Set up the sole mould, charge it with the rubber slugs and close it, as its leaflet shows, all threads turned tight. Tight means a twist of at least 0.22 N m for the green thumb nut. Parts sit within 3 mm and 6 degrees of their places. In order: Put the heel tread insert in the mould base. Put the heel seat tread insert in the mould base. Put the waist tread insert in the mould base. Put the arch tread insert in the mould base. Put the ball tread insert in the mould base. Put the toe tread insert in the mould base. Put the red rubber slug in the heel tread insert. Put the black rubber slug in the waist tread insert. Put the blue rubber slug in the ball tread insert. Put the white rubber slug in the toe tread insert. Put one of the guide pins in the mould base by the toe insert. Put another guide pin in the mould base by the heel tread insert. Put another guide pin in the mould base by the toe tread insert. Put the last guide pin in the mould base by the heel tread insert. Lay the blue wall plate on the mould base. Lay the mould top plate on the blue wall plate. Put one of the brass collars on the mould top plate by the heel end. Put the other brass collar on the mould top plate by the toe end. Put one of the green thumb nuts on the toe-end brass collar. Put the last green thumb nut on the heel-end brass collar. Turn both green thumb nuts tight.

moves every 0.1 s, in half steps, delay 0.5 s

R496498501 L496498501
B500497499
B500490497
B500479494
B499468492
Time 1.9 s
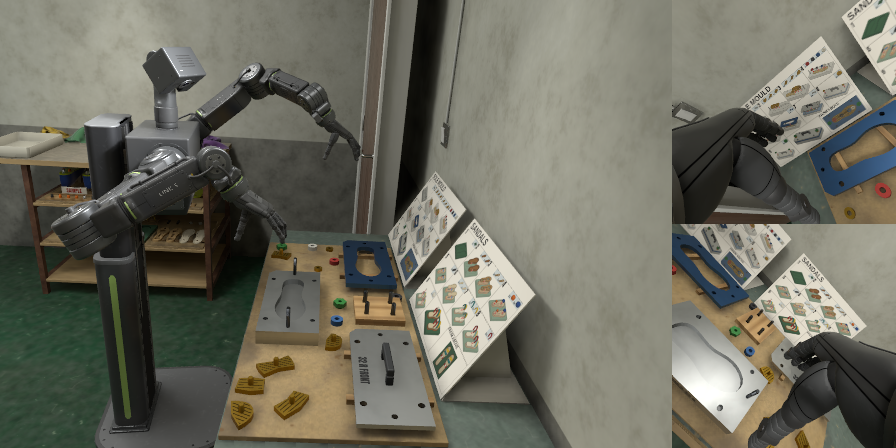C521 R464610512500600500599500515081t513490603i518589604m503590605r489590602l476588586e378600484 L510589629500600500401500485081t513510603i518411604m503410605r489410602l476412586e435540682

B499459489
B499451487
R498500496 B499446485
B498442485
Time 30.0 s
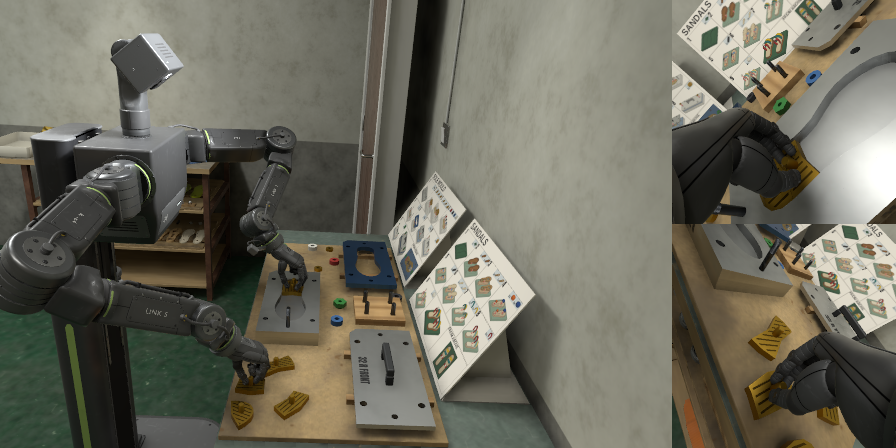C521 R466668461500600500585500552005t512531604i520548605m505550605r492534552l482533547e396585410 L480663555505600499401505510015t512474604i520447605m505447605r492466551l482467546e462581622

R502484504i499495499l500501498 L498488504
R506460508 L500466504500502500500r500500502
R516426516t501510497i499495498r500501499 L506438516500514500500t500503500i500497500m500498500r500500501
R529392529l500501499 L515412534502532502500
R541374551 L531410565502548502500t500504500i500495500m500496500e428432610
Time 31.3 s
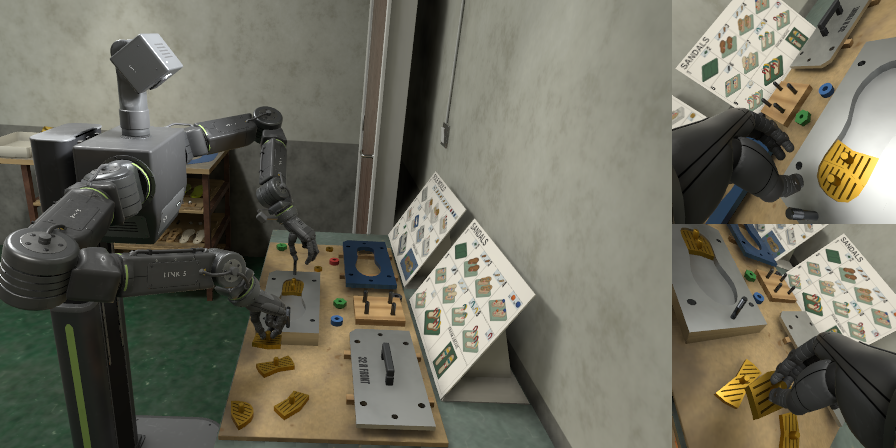C521 R475644472500600500585500552004t512532604i520547605m506550605r492536547l482535543e401583411 L487647568502600500408502540025t512479604i520441605m505442605r492466555l482467550e447570644

R513520656 L558550613500562502500
R505536656 L554564607498562500500t500501500m500499500
R495554650e609546638 L544564589498554500500
R487568642 L534554569498544498500
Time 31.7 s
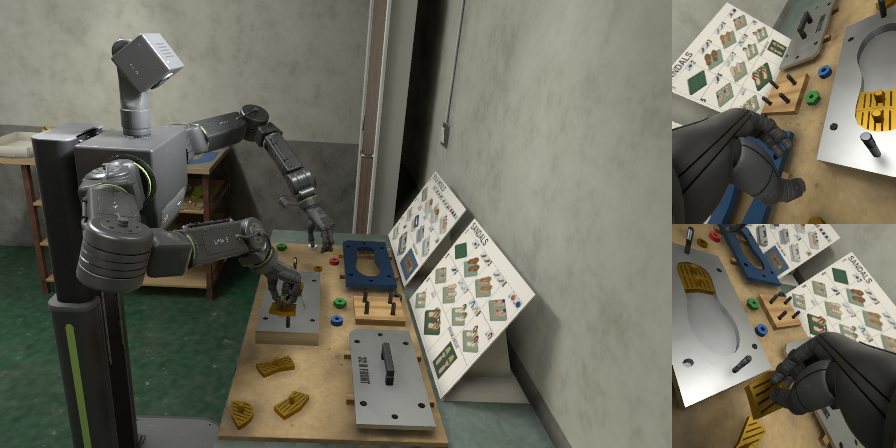C521 R480640496500600499585501552004t512532604i520547605m506550605r492536547l482535543e427579418 L498647589501600501427500568034t512484604i520437605m505437605r492466555l482467550e435571654

R483568620 L519534542500528498500
R484558596
R489536558
hold
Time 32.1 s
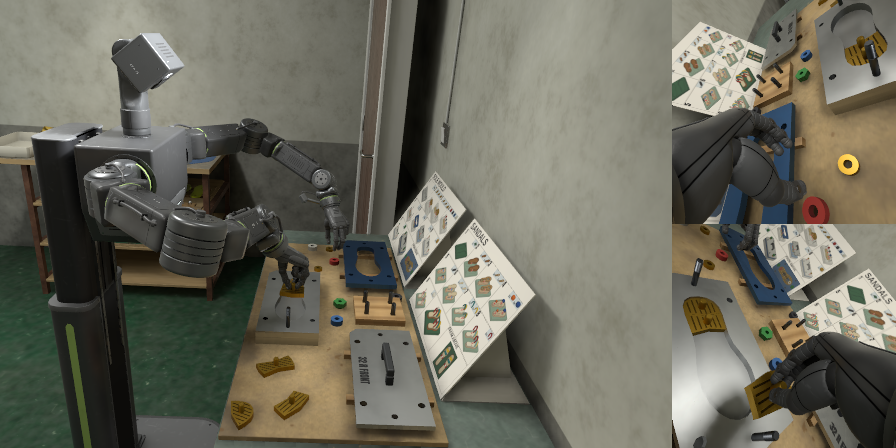C521 R483643521500600499585500552004t512532604i520547605m506550605r492536547l482535543e451582436 L508654608499600501453499588038t512486604i520436605m505436605r492466555l482467550e435583655

hold
R498500498
hold
hold
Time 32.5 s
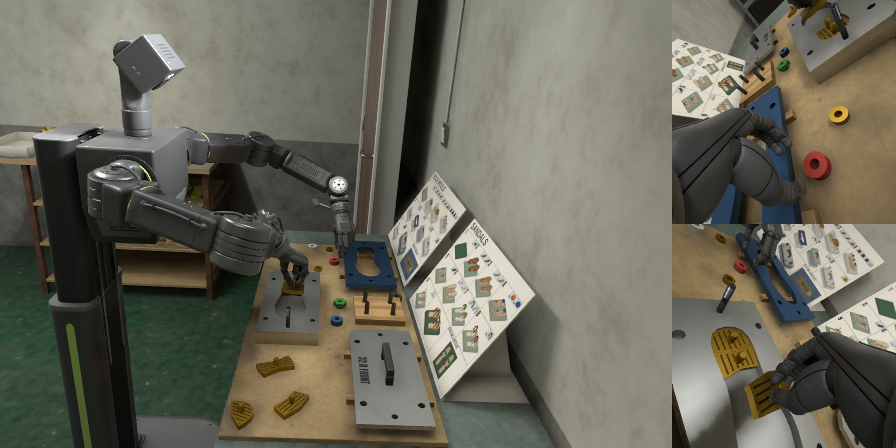C521 R481654543500600499585500552004t512532604i520547605m506550605r492536547l482535543e463591456 L513662618500600499472500596038t512486604i520435605m505435605r492466555l482467550e440591650

hold
hold
R498498494 L498496496
L498496494
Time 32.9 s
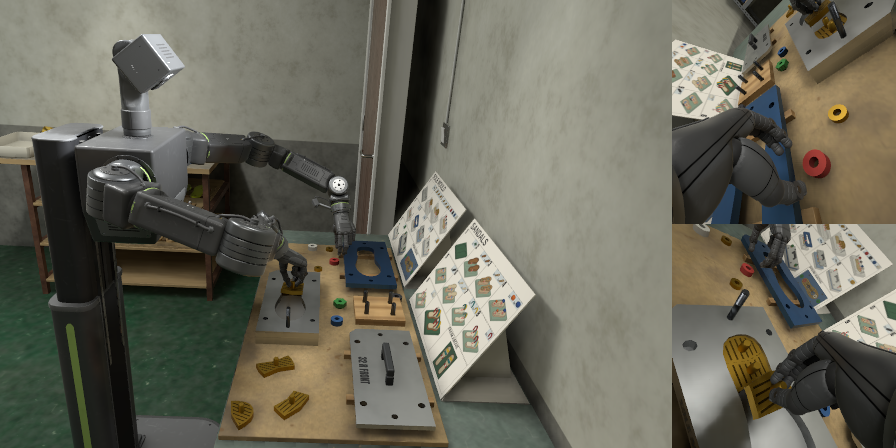C521 R480656546500600500585500552004t512532604i520547605m506550605r492536547l482535543e464593460 L513662618500600500472500596038t512486604i520435605m505435605r492466555l482467550e441591650

R498500494
hold
hold
Rt501510497m499493497
hold
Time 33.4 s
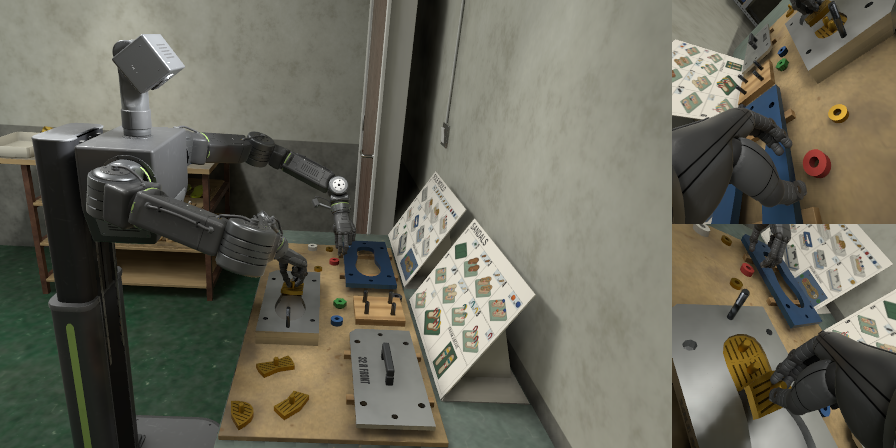C521 R480657546500600500585500552004t512532604i520547605m506550605r492536547l482535543e464593460 L513662618500600500472500596038t512486604i520435605m505435605r492466555l482467550e441591650

R496500496500498498500
R494504494502496492500
R492510492502494488500
R492518494
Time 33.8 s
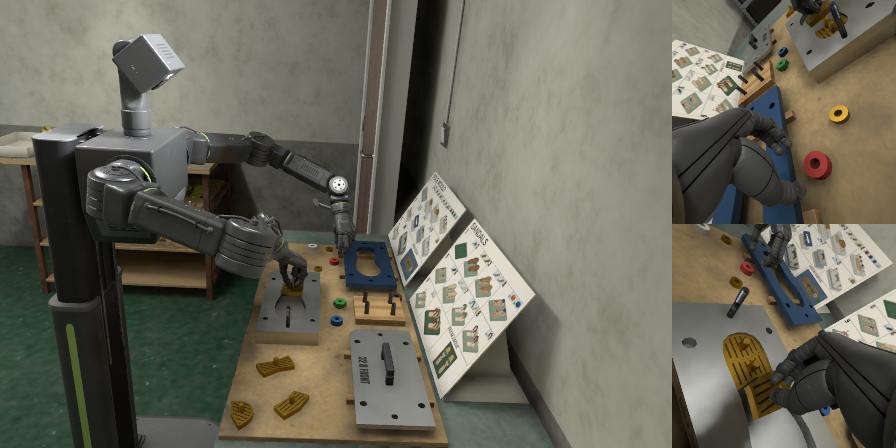C521 R480657546500600500585500552004t512532604i520547605m506550605r492536547l482535543e464594460 L513662617500600500472500596038t512486604i520435605m505435605r492466555l482467550e441591650

R494522496e498510500
R496522502
R498520504
R500516504
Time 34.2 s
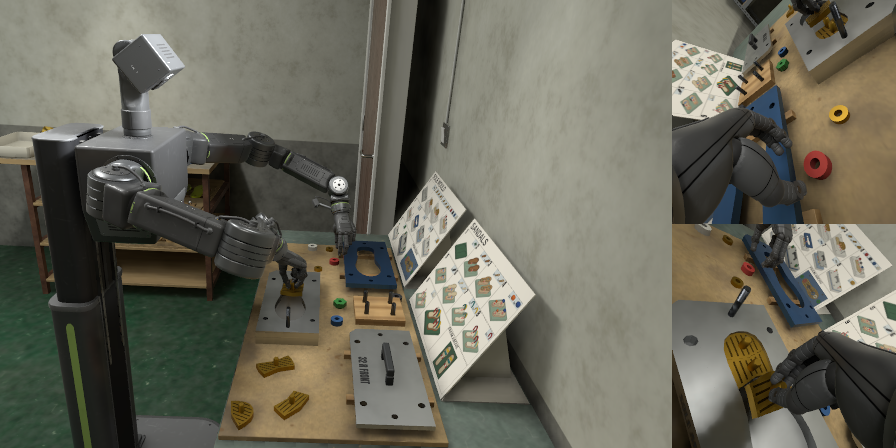C521 R480657545502600500585498553004t513532604i520547605m505550605r492536547l482535543e464594459 L513662617500600500472500596038t512486604i520435605m505435605r492466555l482467550e441591650

R500514500t500507498i500499500m500497499
Rt500502499i500501500m500500501
R500510498t500500499i500502501m500501501
Rt500500499i500503500m500503501
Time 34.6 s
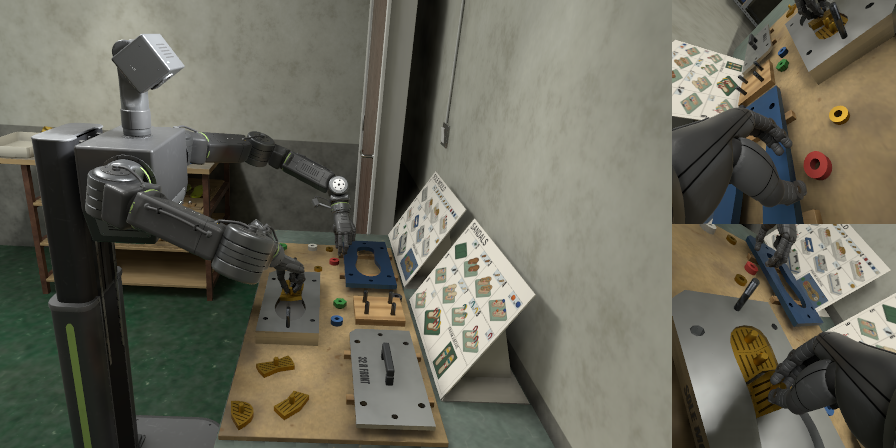C521 R479661545506600501584495555004t513531605i519546604m505549604r492536547l482535543e463596459 L513661617500600500472500596038t512486604i520435605m505435605r492466555l482467550e441591650

Rt500499500i500504501m500504501
Rt500499500i500506501m500506501
Rt500498500i501508501m500508502
Ri501509502m500509503
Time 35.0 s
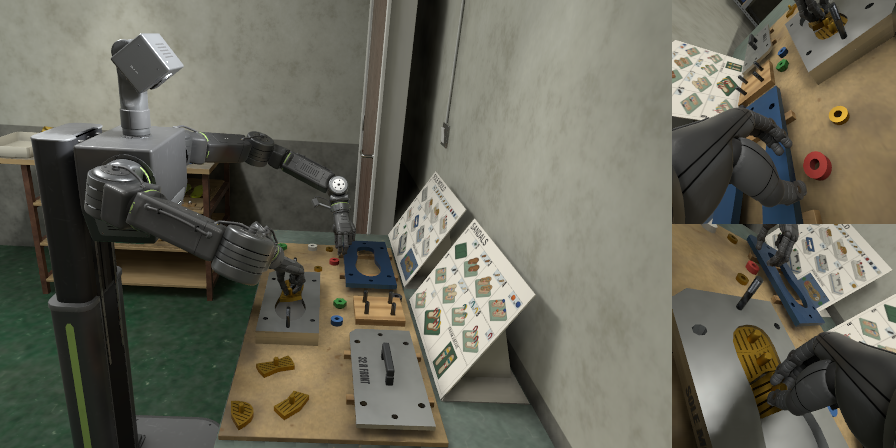C521 R480662546506600501584494555006t512528605i519545604m505548604r492536547l482535543e463597460 L513661617500600500472500596038t512486604i520435605m505435605r492466555l482467550e441591650

Ri501509502m500509503
Ri501510503m500510504
Rm501510504
Ri501510502m501511504
